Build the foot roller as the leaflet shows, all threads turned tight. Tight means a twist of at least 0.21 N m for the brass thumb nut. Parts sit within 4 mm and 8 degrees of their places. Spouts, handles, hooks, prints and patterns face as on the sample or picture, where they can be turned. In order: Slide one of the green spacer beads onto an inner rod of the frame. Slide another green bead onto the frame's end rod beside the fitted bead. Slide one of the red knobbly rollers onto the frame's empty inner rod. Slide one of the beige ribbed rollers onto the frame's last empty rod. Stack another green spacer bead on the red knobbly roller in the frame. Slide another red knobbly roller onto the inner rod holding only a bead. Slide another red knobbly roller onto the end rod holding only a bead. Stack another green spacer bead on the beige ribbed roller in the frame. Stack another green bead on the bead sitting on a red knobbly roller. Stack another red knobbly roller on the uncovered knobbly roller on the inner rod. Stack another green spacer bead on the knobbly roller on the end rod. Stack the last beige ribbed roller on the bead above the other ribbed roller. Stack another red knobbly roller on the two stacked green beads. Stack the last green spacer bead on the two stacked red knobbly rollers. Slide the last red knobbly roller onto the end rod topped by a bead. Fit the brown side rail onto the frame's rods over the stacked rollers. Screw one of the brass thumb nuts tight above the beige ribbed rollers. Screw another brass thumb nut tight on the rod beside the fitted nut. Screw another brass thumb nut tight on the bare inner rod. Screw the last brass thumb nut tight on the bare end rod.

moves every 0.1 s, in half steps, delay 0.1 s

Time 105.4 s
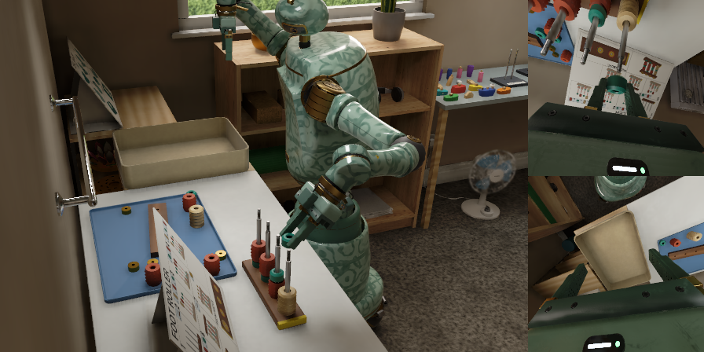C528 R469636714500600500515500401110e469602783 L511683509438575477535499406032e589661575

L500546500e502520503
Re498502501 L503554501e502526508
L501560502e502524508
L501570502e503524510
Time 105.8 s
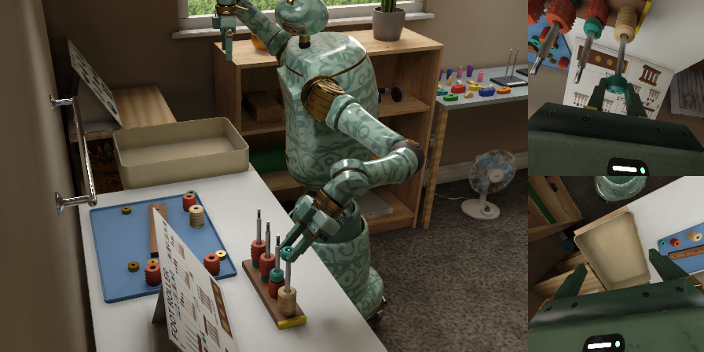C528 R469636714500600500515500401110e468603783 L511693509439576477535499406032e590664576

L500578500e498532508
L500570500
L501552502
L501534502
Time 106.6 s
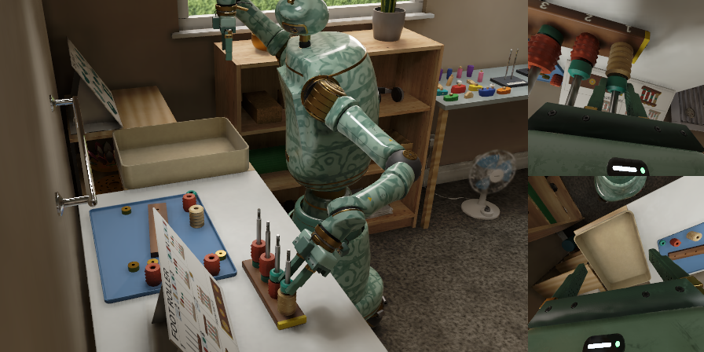C528 R469636714500600500515500401110e468602783 L511714509439576477535499406032e589672578

hold
L501500502500500500510
L501500502500500500508
hold
L500498500
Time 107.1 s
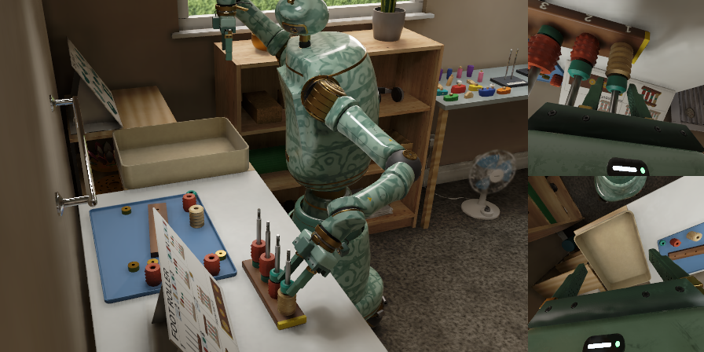C528 R469636714500600500515500401110e468602783 L511714509439576477535499406040e589672578

hold
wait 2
L508492502
L517482506
L530466513
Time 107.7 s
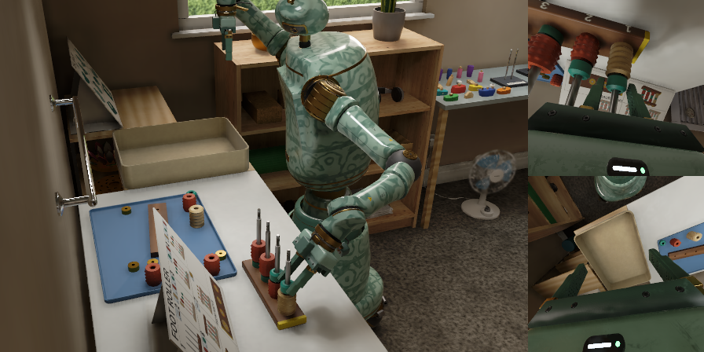C528 R469636714500600500515500401110e468602783 L512714509439576477535499406040e590672579

L538450522
L529438543e541484532
L513434564e541482532
L490440575e535478529
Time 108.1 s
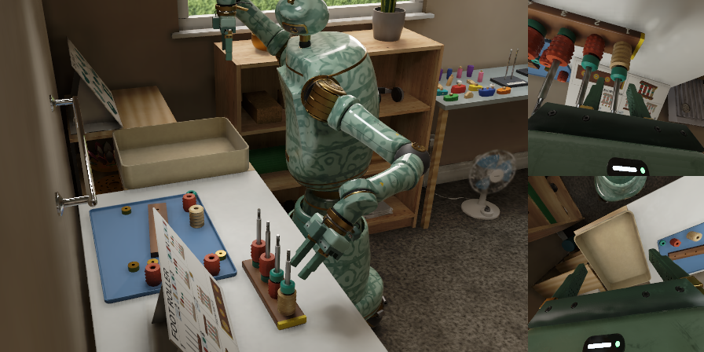C528 R469636714500600500515500401110e468602783 L518702516439576476535499406040e599667585

L468450582e524474518
L457454586e520478514
L455456587e510478506
L455458587e507470501
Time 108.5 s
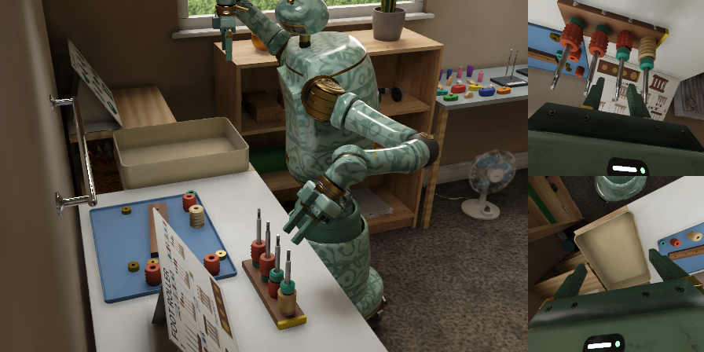C528 R469636714500600500515500401110e468602783 L512691534439576476535499406040e603662589

L454458586e498468492
L444462580501498502500e486470480
L435472564501494502506e470470464
L428496520501486502500e450474448
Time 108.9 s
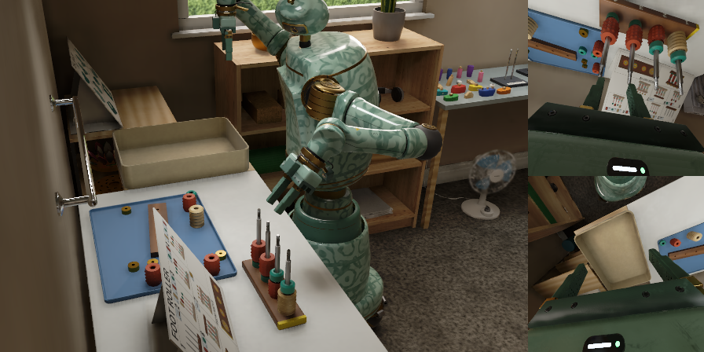C528 R469636714500600500515500401110e468602783 L501682551440576475537499407040e600655584

L423522474500476500504e431484436
L417542467500470500500e413488432
L414546478498466501500e403488435
L416544502499466503500e398488443
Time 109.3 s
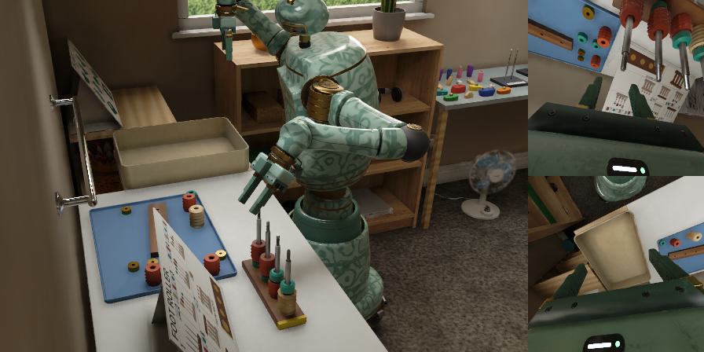C528 R469636714500600500515500401110e468602783 L484688548445576464553499415049e583652570

L416540522499464503500e383490447
L417538531498464501500
L417538536498466501500
L421546540500466500500
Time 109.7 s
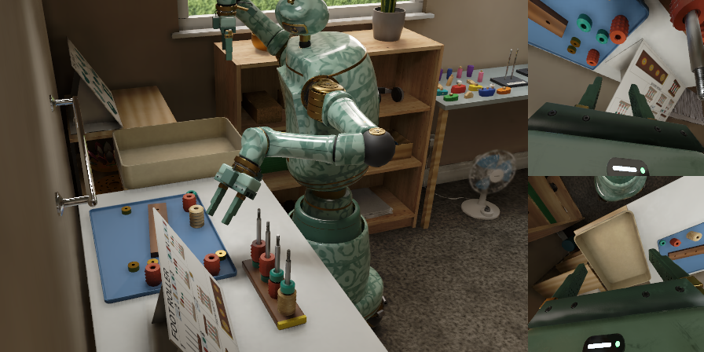C528 R469636714500600500515500401110e468602783 L465697553456575450573499432049e555650561

L427554537500468500500
L440568532498474501500
L452578525499480503500
L470578517501486502500
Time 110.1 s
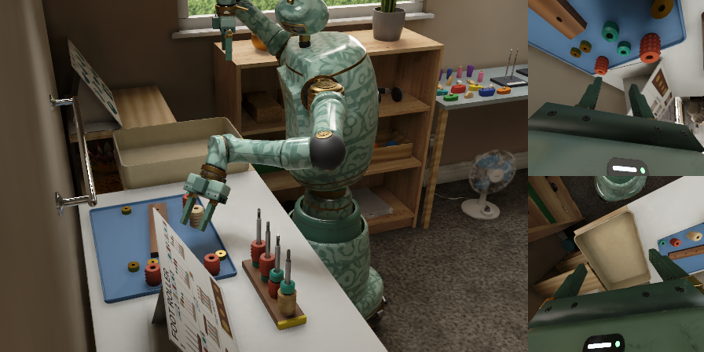C528 R469636714500600500515500401110e468602783 L450710560467574441586498450049e529653561

L484572509
L496552505e474508508
L501532502e489504504
L500512500
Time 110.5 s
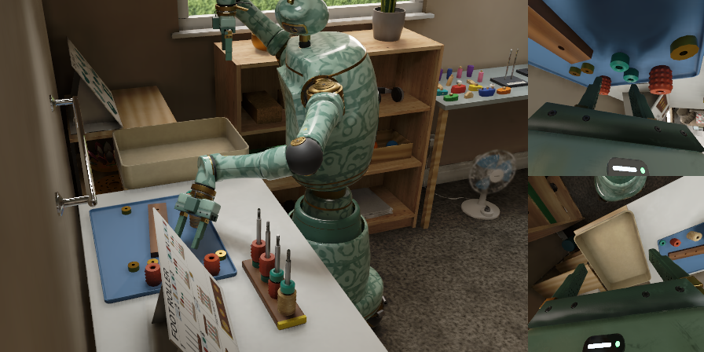C528 R469636714500600500515500401110e468602783 L447724561470574440589499454049e522656563

L503504501500500500500
hold
hold
L500498500
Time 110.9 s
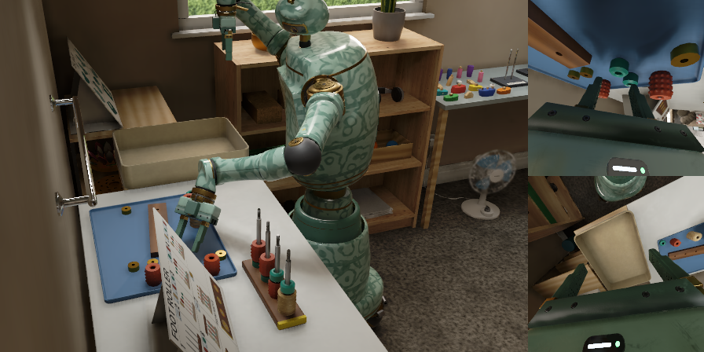C528 R469636714500600500515500401110e468602783 L447725562470574440589499454049e522657563

hold
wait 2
L502508499
L502518499500498500500
L502530499
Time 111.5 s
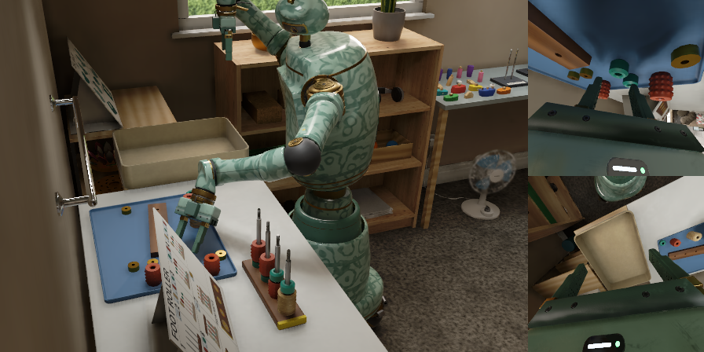C528 R469636714500600500515500401110e468602783 L447727561470574440589499454049e522657564

L500532500
L501526502
L501516502
hold
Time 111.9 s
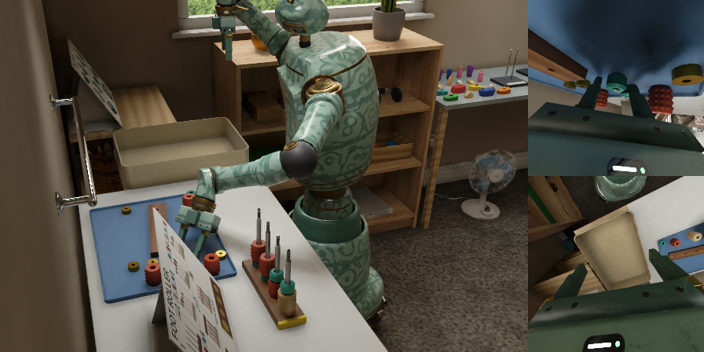C528 R469636714500600500515500401110e468602783 L447733561470574440589498454049e520659564

hold
L500498500503500501460
L500498500503500501460
L502498499500500500463
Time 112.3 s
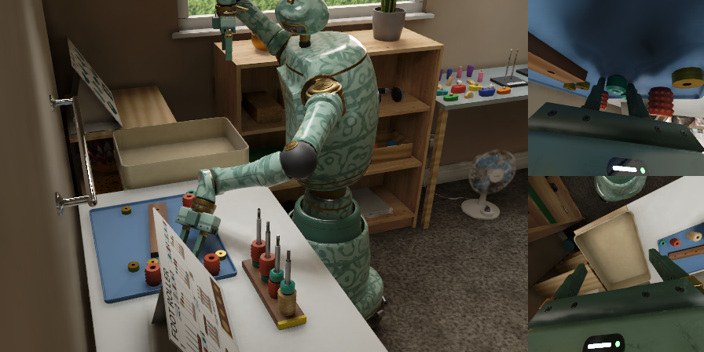C528 R469636714500600500515500401110e468602783 L447733561470575440589499454033e520660564

hold
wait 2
L500490500
L500476500498502501500
L504452500498506501500
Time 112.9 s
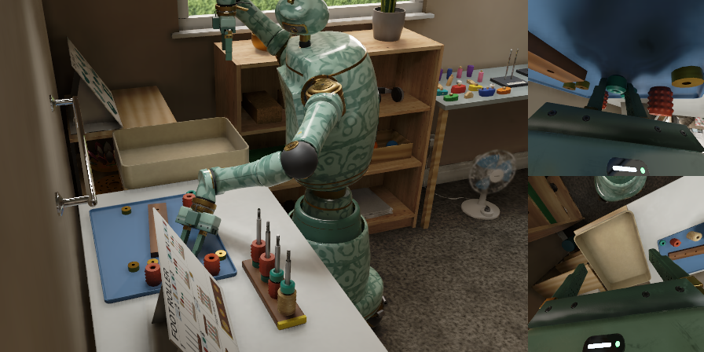C528 R469636714500600500515500401110e468602783 L447732561470574440589499454032e521659564

L510434494500512500500
L518420487500522500500
L527414482500532500500
L531412482500536500500
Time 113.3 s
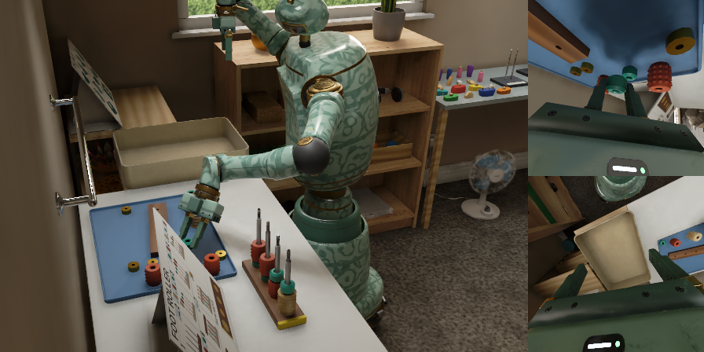C528 R469636714500600500515500401110e468602783 L449719560464574443584499446032e530655561

L531412482500536500500
L530414483500536500500
L531414482500536500500
L532414484500536500500e581502509
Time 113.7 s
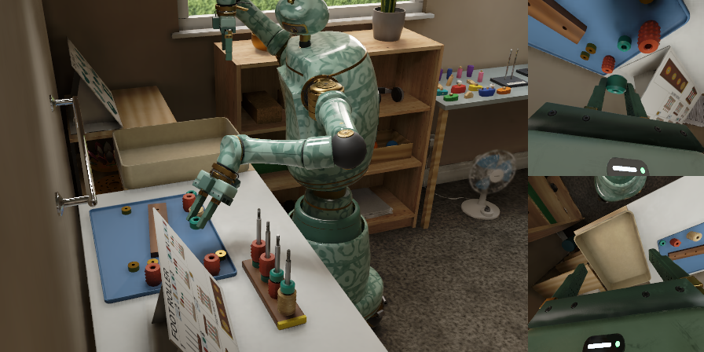C528 R469636714500600500515500401110e468602783 L456698556449574457564499423032e556649561

L535414480499536498500
L546426472499534498500
L562442463500528500500
L576464452500520500500
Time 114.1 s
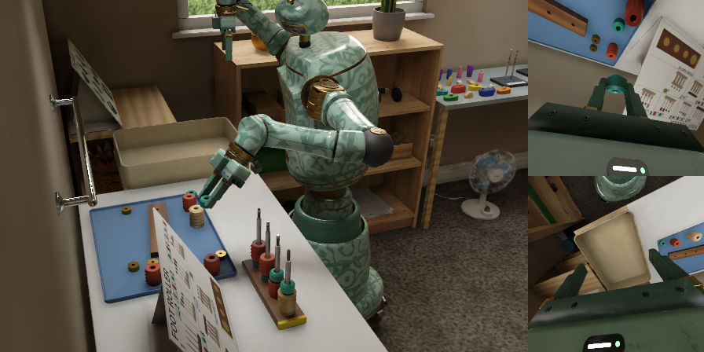C528 R469636714500600500515500401110e468602783 L464683552441575470545499410032e568650563

L583486444500512500500e572518533
L584502441e564522535
L584512441e556522535
L586514440e549522534
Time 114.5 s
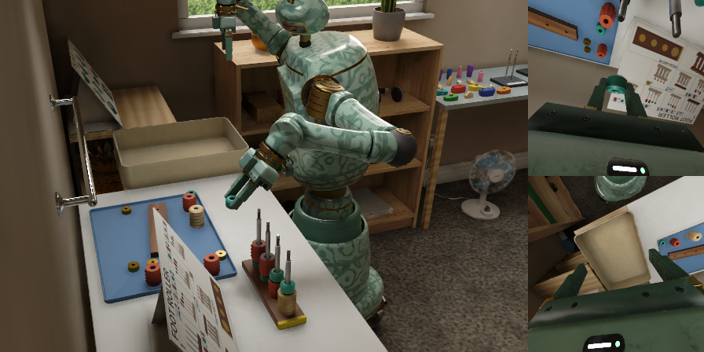C528 R469636714500600500515500401110e468602783 L481678540438575476535500406032e583654571

L585512443e544518533
L576512448e531518526
L562510456
L544508468
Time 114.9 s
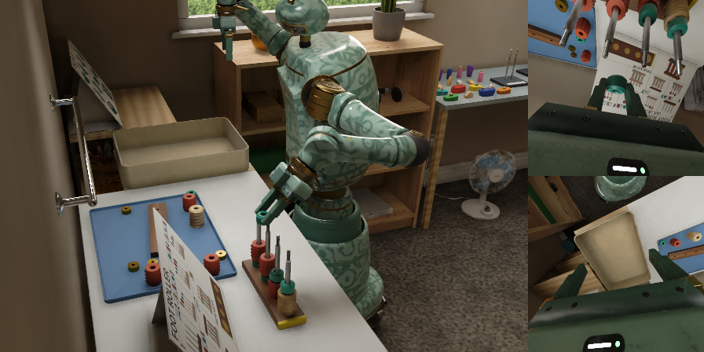C528 R469636714500600500515500401110e468603783 L501682527438575477535500406032e594659578

L529504481
L514500492
hold
hold
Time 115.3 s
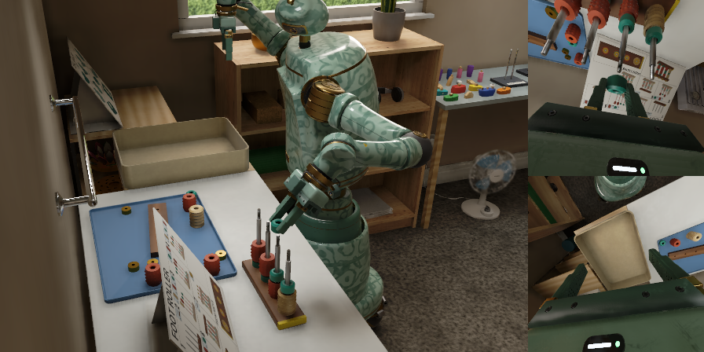C528 R469636714500600500515500401110e468603783 L506683524438575476535500406032e595659579

hold
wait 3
L500508500499500498500
L500520500
L500534500
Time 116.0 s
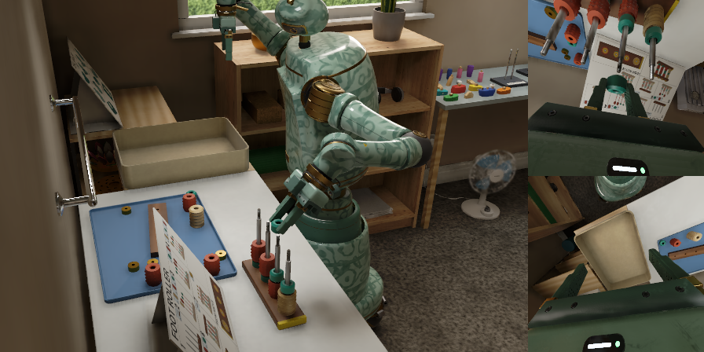C528 R469636714500600500515500401110e468603783 L506684523439575476535499406032e595660579

L500544500e499518503
L500550500e501526506
L501554502
L501564502
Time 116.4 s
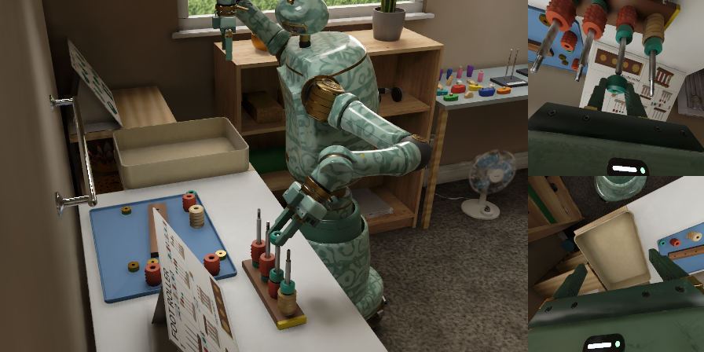C528 R469636714500600500515500401110e468603783 L505694523439575476535499406032e595664581

L501568502
L500562500e497528506
L500548500
L501530502
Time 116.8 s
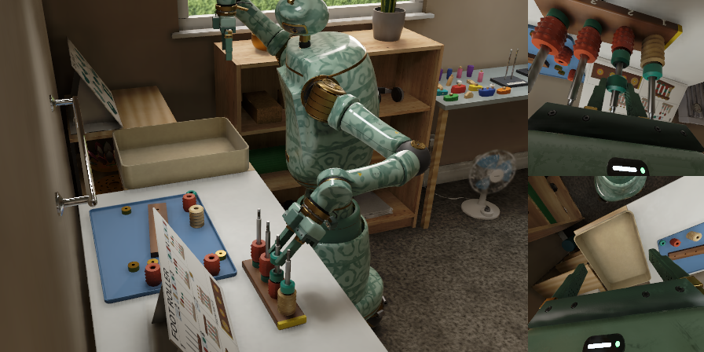C528 R469636714500600500515500401110e468602783 L505706523439575476535499406032e595668582

L501518502
hold
L500502500
hold
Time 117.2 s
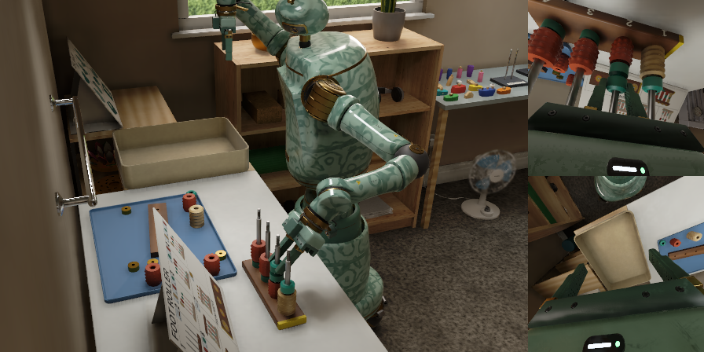C528 R469636714500600500515500401110e468602783 L505711524439575476535499406032e595670582

hold
L500498500500500500510
L500498500500500500508
hold
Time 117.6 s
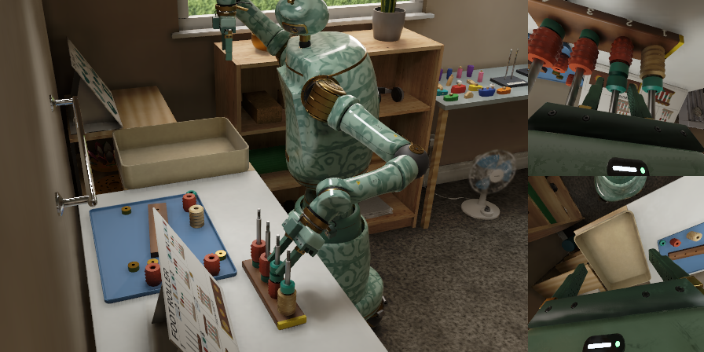C528 R469636714500600500515500401110e468602783 L505711524439575476535499406042e595670582

hold
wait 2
L506490503
L515478506
L526460509
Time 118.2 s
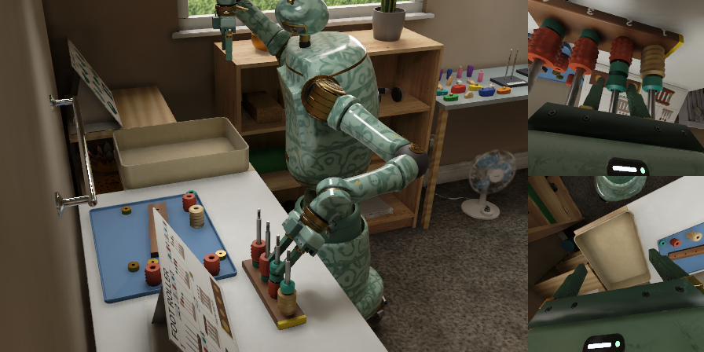C528 R469636714500600500515500401110e468602783 L506710524439575476535499406040e595669582

L533442514e523484517
Re502498499 L540424521e529478523
L541414527e530470524
L521414541e524464518
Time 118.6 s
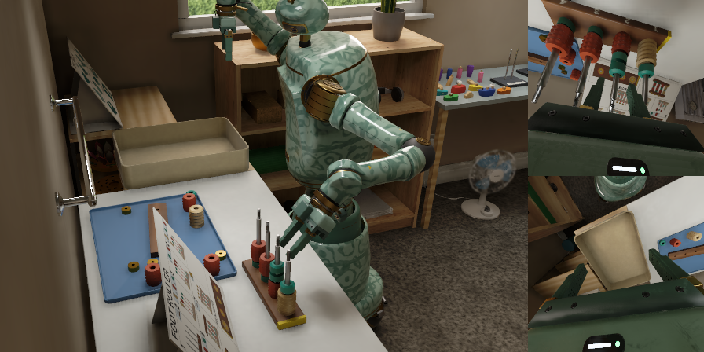C528 R469636714500600500515500401110e469602783 L513698527439575476535499406040e600665586

L496420553500500500504e519464512
L464442562e502466496
L435468567500502500503e485470478
L416488563501502502500e474476466
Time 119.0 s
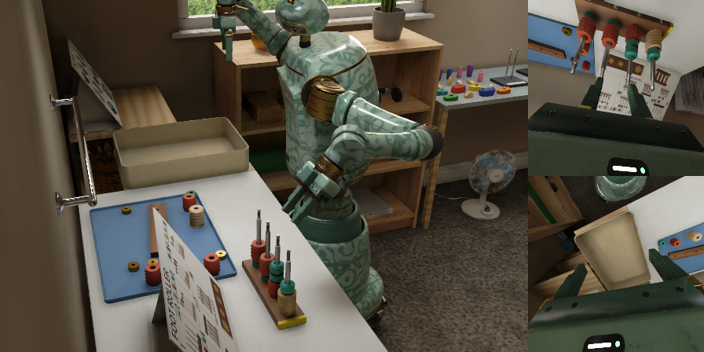C528 R469636714500600500515500401110e469602783 L512682537439575475536498407044e604658589

L414500560e463480459
L413504558e452482451
L413504558500500500505e443482447
L413504561e434486445
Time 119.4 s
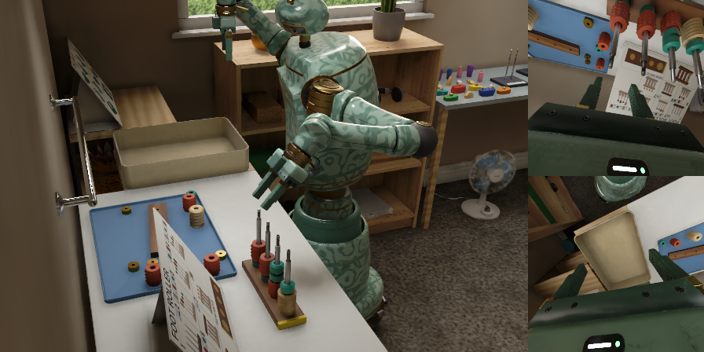C528 R469636714500600500515500401110e469602783 L494681550439575476535499406047e596653580

L413506561
L415504562
L420504566501500502504
L425504570
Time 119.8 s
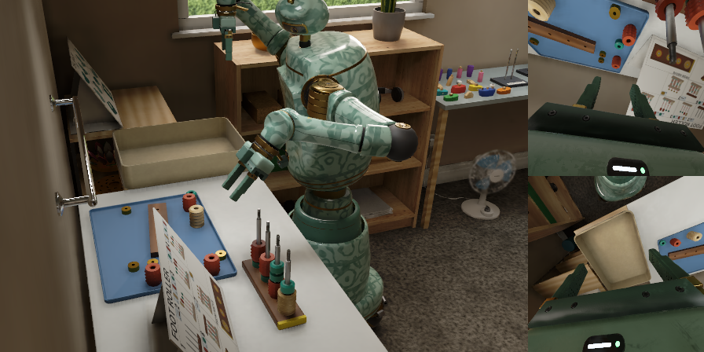C528 R469636714500600500515500401110e469602783 L475683563439575475535498406052e579649568

L428504575
L433504580
L436506582
L444504587
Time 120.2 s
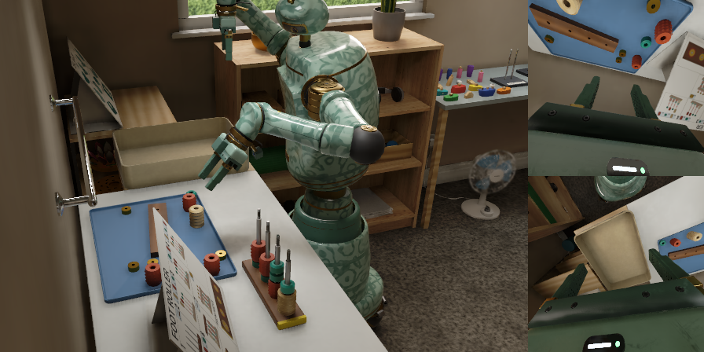C528 R469636714500600500515500401110e469602783 L458684579439575476536499407056e557648561

L451504592501500502503
L463504597e389500510
L469506600e386494521
L476514599
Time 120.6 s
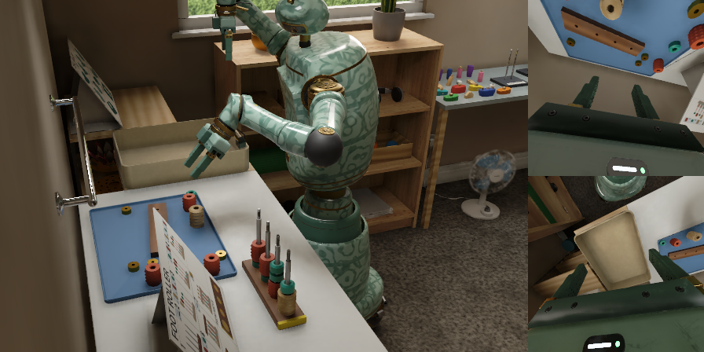C528 R469636714500600500515500401110e469602783 L447685599438575476536499407059e531649561

L479528597
L484548585
L488568571
L493586552
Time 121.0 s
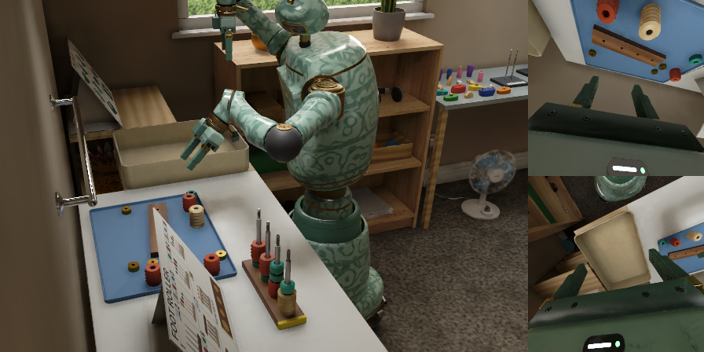C528 R469636714500600500515500401110e469602783 L442692620438574476536499407059e508650568

L495592535
L497588520
L501576511
L502554503e498524505
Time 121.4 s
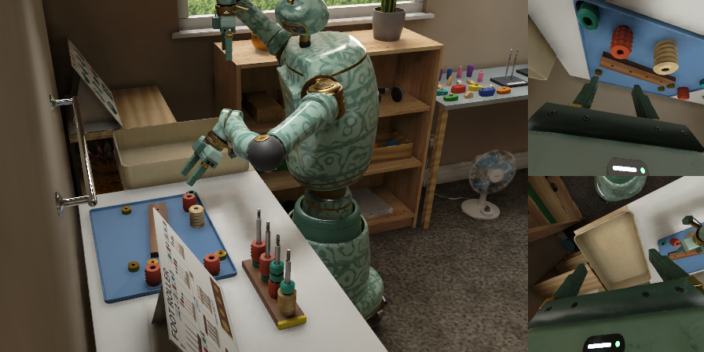C528 R469636714500600500515500401110e469602783 L441711628438574476536499407059e500661575

L501532502
L500514500
hold
hold
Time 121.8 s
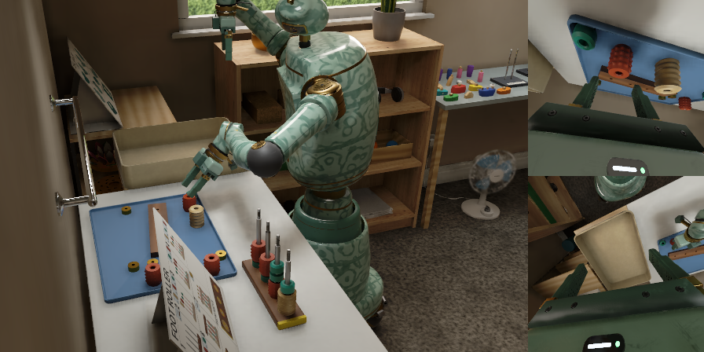C528 R469636714500600500515500401110e469602783 L441719629438574476536499407059e499665576

hold
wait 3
L503504501
L501514502
L500526500500502500500
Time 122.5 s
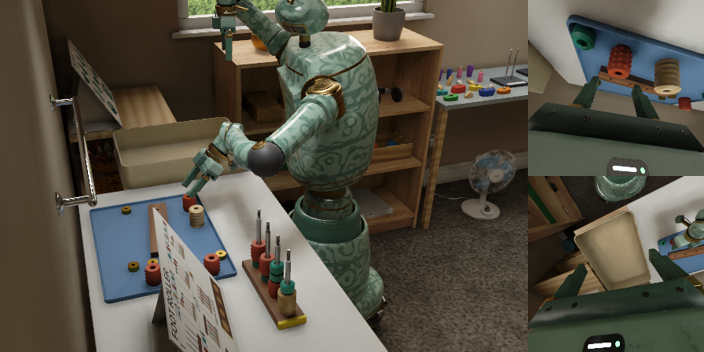C528 R469636714500600500515500401110e469602783 L441720629438574476536500407059e500666576

L502536499
L502534499
L501526502
L501516502
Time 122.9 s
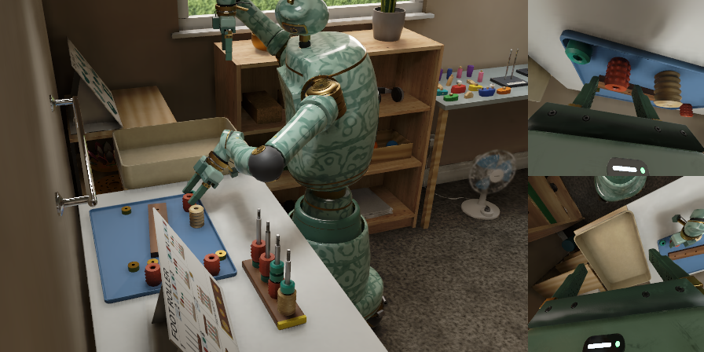C528 R469636714500600500515500401110e469602783 L441727629438574476535499406059e500669576

L501510502
L500504500
hold
hold
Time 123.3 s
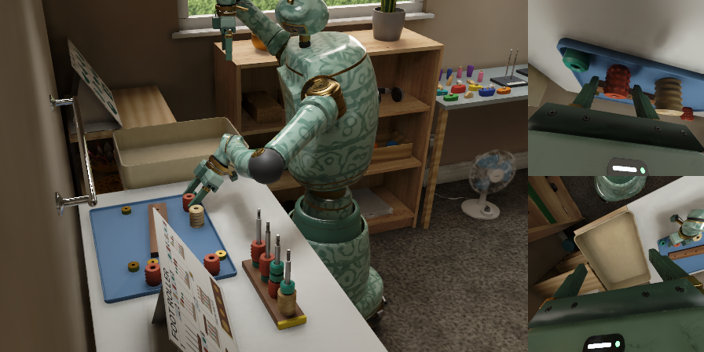C528 R469636714500600500515500401110e469602783 L441729629438574477535500406059e500670577

L502498499498500501460
L502498499498500501460
L501500502500500500460
L501500502500500500490
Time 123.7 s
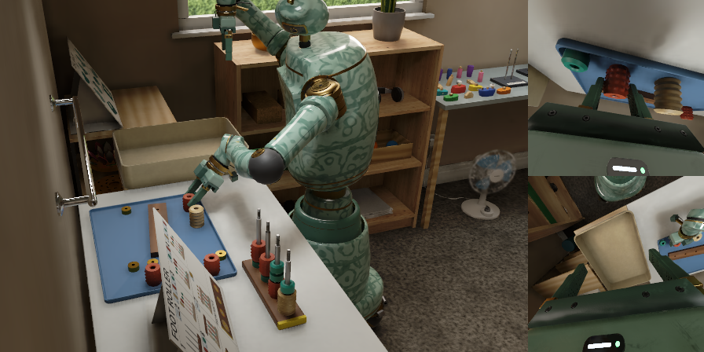C528 R469636714500600500515500401110e469602783 L441729629437574476535499406042e500670577

L500500500500500500490
L500500500500500500490
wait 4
L502490499502500499500
L502476499
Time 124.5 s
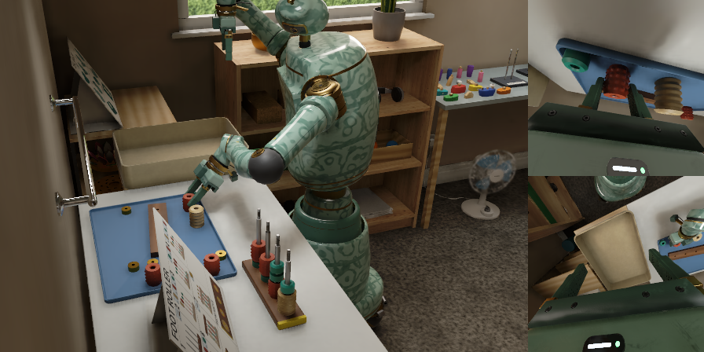C528 R469636714500600500515500401110e469602783 L441729629438574476535499406042e500670577

L502452496e501472490
L505432488500498500500e507460484
L511424466e531454469
L518424442e558452456
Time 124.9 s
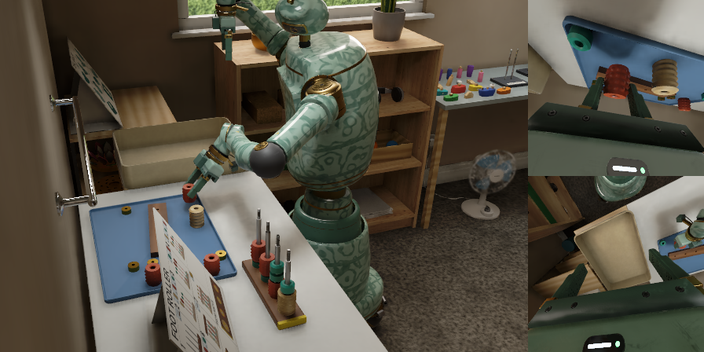C528 R469636714500600500515500401110e469602783 L442718627438575476535500406042e501665574

L525434422e583456451
L527444414e600462453
L528450411
L528450411
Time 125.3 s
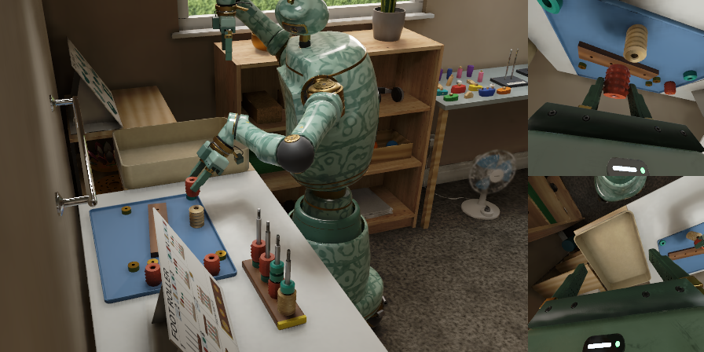C528 R469636714500600500515500401110e469602783 L447704610438575476535500406042e518655564

L529452410
L528452408
L528452408
L529450410
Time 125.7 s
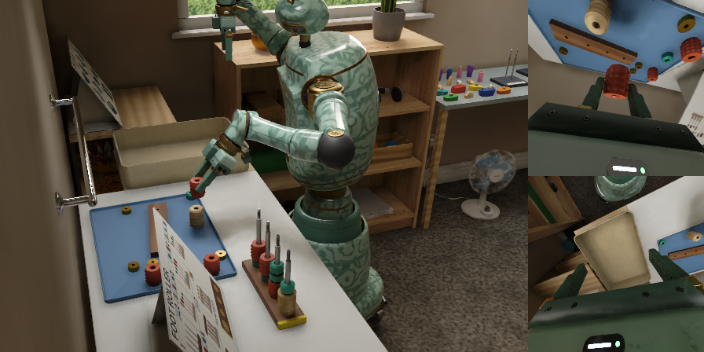C528 R469636714500600500515500401110e469602783 L454693588438575476535500406042e547649560

L529450410
L528450411e572500510
L529452410e562504513
L535456411e556504514
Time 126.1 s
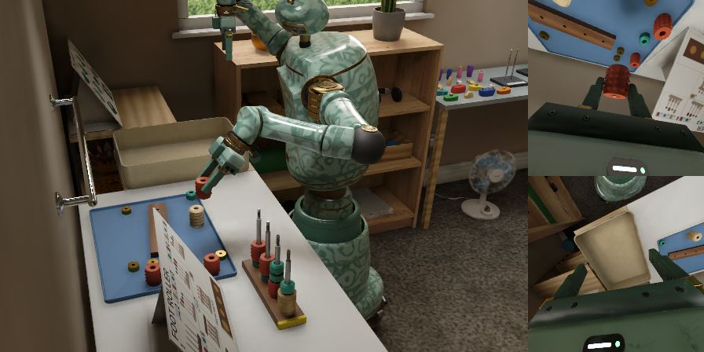C528 R469636714500600500515500401110e469602783 L459683570438575476535500406042e560648561

L548462415e561504518
L561470422e566506523
L574480428e567508529
L585490438e573512535
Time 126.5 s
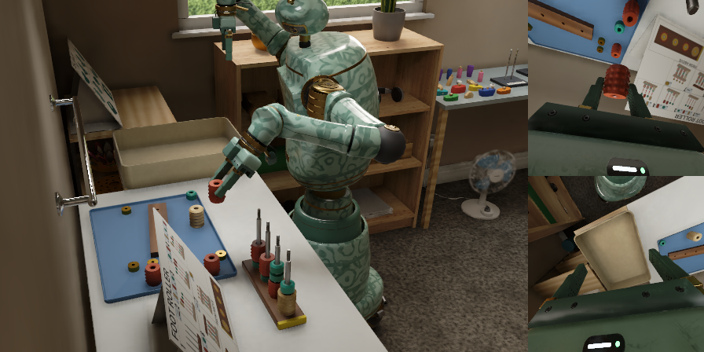C528 R469636714500600500515500401110e469602783 L473676551438575476535500406042e577650567

L591502450e574518541
L594508458e570518546
L586510465e560518544
L573508470e547516538
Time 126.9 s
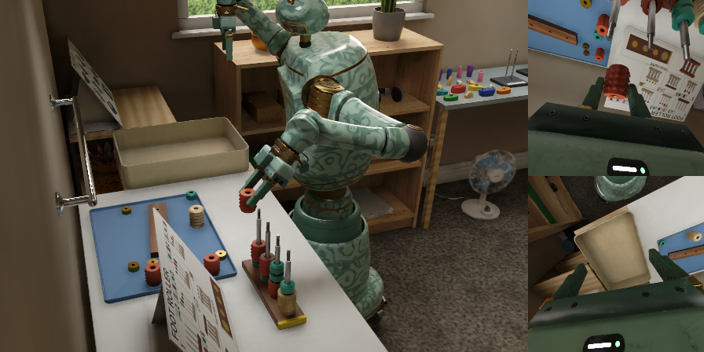C528 R469637714500600500515500401110e469602783 L490677542438575476536499407042e589653574

L553504479
L533504488
L513502495
hold
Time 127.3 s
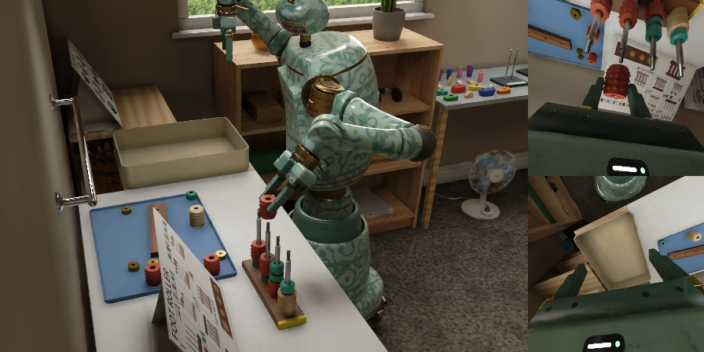C528 R469636714500600500515500401110e469602783 L500678538438575476535499407042e597655581

hold
hold
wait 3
L500508500
L500520500498500501500
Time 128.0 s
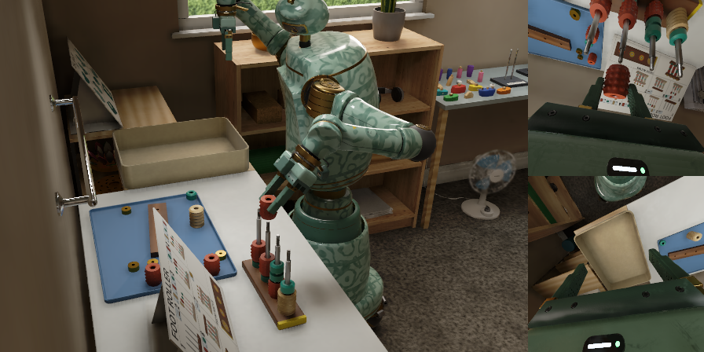C528 R469636714500600500515500401110e469602783 L500678538438575476535499407042e597655581

L500534500
L501544502e504520507
L503550501e505524509
L503556501e505522509
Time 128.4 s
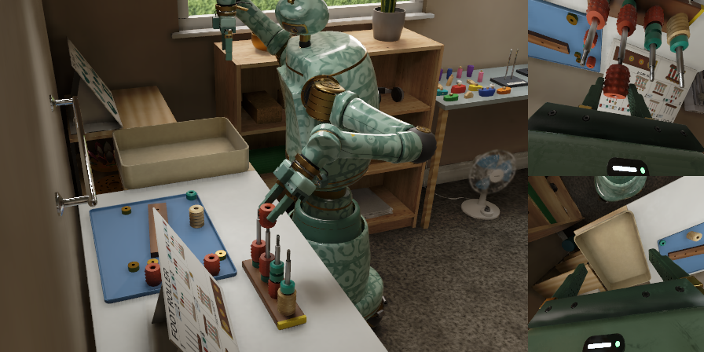C528 R469636714500600500515500401110e469602783 L500685538438575476535499406042e598658582

L500564500e501522506
L500570500e501522506
L503562501e502524508
L501548502e501520506
